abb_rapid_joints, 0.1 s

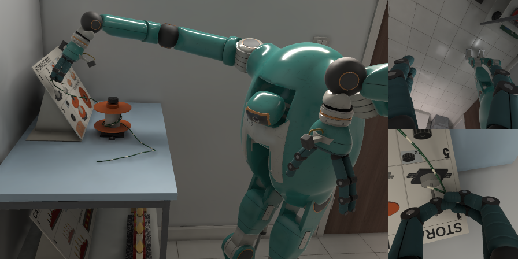R joints 81 72 -61 61 85 -66 -58, 656 -482 216, 54 -4 -84, 36 92 18, 0, tips 0 -4 130, 12 -5 128, -12 3 132. L joints 62 103 -44 127 -72 89 -47, 315 364 190, 1 0 -100, 0 -100 0, 126, tips 0 75 145, 12 -74 147, -12 -74 147. Torso joints 489. Base. Camera 897 756 554, -52 -77 -37, -85 52 9
T_ROB_R: MoveAbsJ [81.3,71.7,-61.4,60.6,84.7,-66.3,-57.7], vmax, fine, tool0;
T_ROB_R: g_MoveTo 0.0;
T_ROB_R: Set_thumb [0.0,-4.1,130.0];
T_ROB_R: Set_index [11.5,-5.3,128.0];
T_ROB_R: Set_middle [-11.5,2.8,131.7];
T_ROB_L: MoveAbsJ [62.1,103.4,-44.4,126.6,-72.4,88.9,-47.0], vmax, fine, tool0;
T_ROB_L: g_MoveTo 126.1;
T_ROB_L: Set_thumb [0.0,75.2,145.4];
T_ROB_L: Set_index [11.5,-74.1,146.5];
T_ROB_L: Set_middle [-11.5,-74.1,146.5];
Set_torso [488.8];
Set_base [0.0,0.0,0.0];

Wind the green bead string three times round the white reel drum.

T_ROB_R: MoveAbsJ [81.6,71.8,-62.3,60.6,85.2,-65.8,-57.6], vmax, fine, tool0;
T_ROB_R: g_MoveTo 0.3;
T_ROB_R: Set_thumb [0.0,10.8,117.1];
T_ROB_R: Set_index [11.5,-11.5,122.4];
T_ROB_R: Set_middle [-11.5,-13.2,120.7];
T_ROB_L: MoveAbsJ [62.1,103.3,-44.4,126.5,-72.5,88.9,-47.0], vmax, fine, tool0;
Set_base [0.0,0.1,0.0];
